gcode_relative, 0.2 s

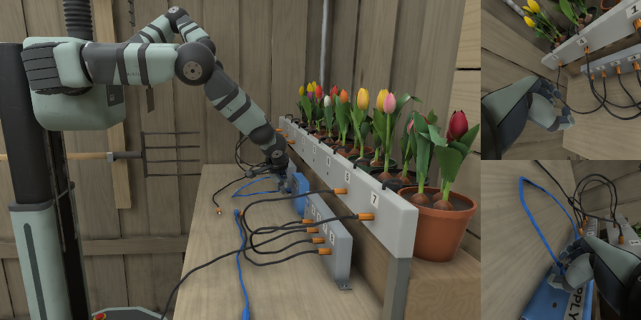R 607 -24 845, 35 2 -94, -4 100 0, 9, tips 14 24 90, 15 54 92, 6 36 62, -9 34 55. L 484 262 1031, 0 0 -100, -77 -64 0, 12, tips 14 -22 90, 14 -57 91, 6 -37 63, -8 -34 55. Base. Camera 429 -961 1198, 5 96 -26, 100 -6 -1

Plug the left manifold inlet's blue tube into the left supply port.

T1 G91 G1 X0.1 Y0.5 Z-1.5 A0.0 B0.0 C0.0 S2.2
T1 M100 (thumb) -0.4 1.5 -0.2
T1 M100 (index) 0.0 -2.1 0.1
T2 G91 G1 X0.0 Y0.0 Z0.0 A0.0 B0.0 C0.0 S12.2
